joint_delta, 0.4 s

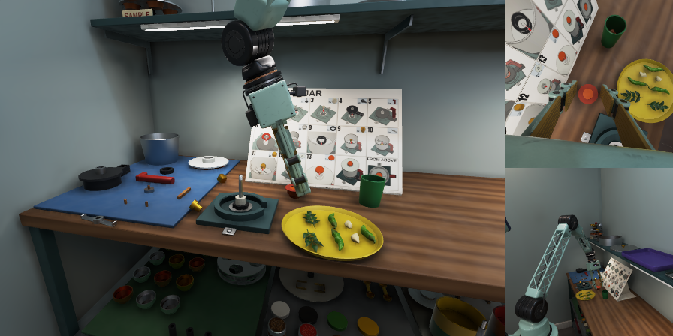R joints 22 40 99 -23 55 137, 667 -369 45, -30 -23 -93, -60 80 0, 63. Torso joints 31. Camera 416 180 266, 55 -78 -30, -81 -58 1

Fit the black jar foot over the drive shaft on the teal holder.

R501492501511504494540
